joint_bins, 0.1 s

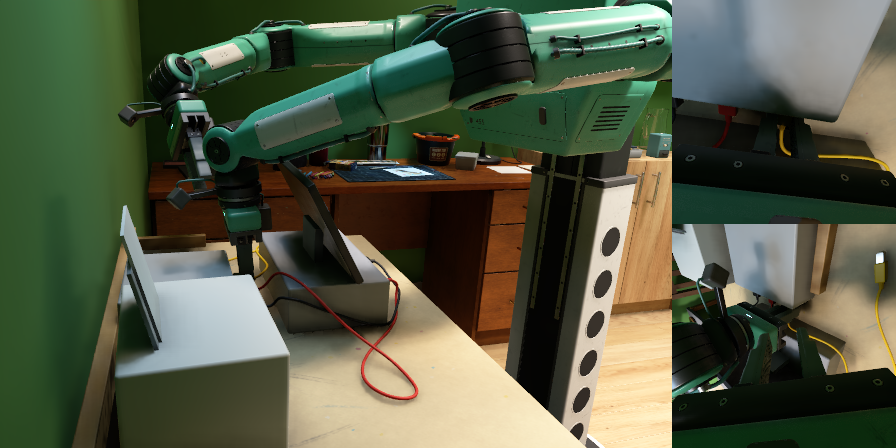R joints 85 47 -96 83 -52 56 -157, 671 -184 174, 2 69 -72, -3 -72 -69, 28. L joints 85 -1 -112 59 -81 72 42, 646 -63 36, -7 3 -100, -30 -95 -1, 14. Torso joints 684. Camera 988 694 372, -53 -80 -28, -84 55 4

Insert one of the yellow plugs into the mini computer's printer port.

128 128 128 127 128 128 128 64 127 127 128 124 128 129 126 0 128
